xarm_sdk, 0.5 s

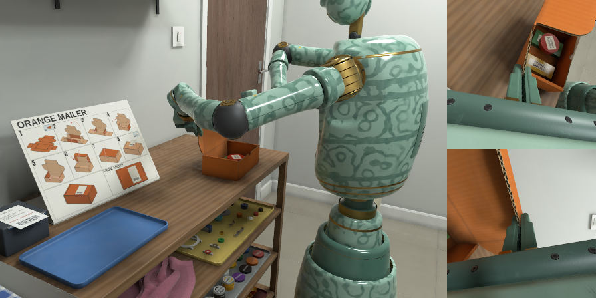R 513 -32 221, 97 3 -26, 26 1 97, 2. L 537 154 171, 11 -71 -70, -96 -26 11, 2. Base. Camera -104 1320 535, 40 -86 -30, -90 -43 3
right.set_servo_cartesian([512.7, -31.7, 221.2, 105.1, 0.3, 91.6])
right.set_gripper_position(19)
left.set_servo_cartesian([536.9, 154.3, 170.6, 171.1, -45.2, -68.5])
left.set_gripper_position(19)
base.move(0.0, 0.0, 0.0)

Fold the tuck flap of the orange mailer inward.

right.set_servo_cartesian([518.9, -31.1, 195.7, 77.1, 0.9, 91.2])
right.set_gripper_position(25)
left.set_servo_cartesian([536.3, 153.3, 171.2, 168.1, -44.0, -61.8])
left.set_gripper_position(24)
base.move(0.0, 0.1, 0.0)
